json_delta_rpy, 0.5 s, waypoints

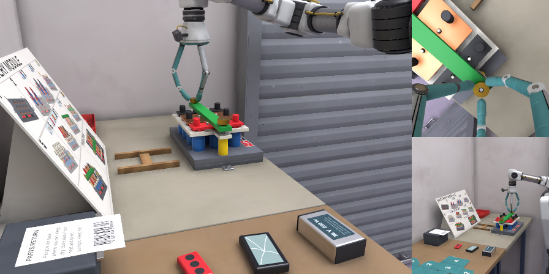R 412 -548 117, 0 0 -100, 20 -98 0, 28, tips 0 -18 198, 19 5 199, -18 13 199. Base. Camera 709 389 320, -31 -90 -31, -94 33 -1

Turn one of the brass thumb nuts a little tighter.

{"arm": {"position": {"x": -16.1, "y": 1.3, "z": 75.9}, "grip": 0.45, "thumb": {"thumb_x": 0.0, "thumb_y": -28.5, "thumb_z": 0.9}, "index": {"index_x": 21.0, "index_y": 18.1, "index_z": 0.1}, "middle": {"middle_x": -22.6, "middle_y": 10.3, "middle_z": 0.7}}, "base": {"forward": -0.1, "left": -0.1, "turn_left": 0.0}}
